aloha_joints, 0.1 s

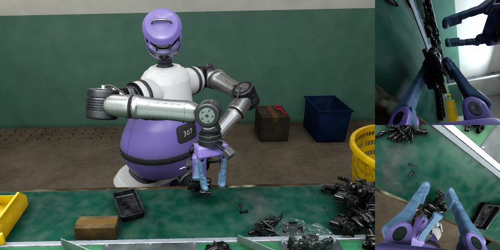R joints 116 42 -113 79 -77 84 62, 592 -324 852, 13 -6 -99, -48 -88 -1, 35. L joints 90 -17 -118 76 -20 -48 -142, 509 -300 806, 64 -77 1, 0 1 100, 27. Torso joints 17. Camera 1154 -986 1405, -65 65 -39, 71 70 -2
[1.576, -0.296, -2.056, 1.328, -0.357, -0.838, -2.475, 0.27, 2.025, 0.738, -1.980, 1.379, -1.352, 1.467, 1.078, 0.35, 0.017]

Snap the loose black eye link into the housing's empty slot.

[1.575, -0.296, -2.057, 1.327, -0.360, -0.838, -2.474, 0.14, 1.956, 0.592, -1.980, 1.208, -1.341, 1.437, 1.063, 0.35, 0.018]
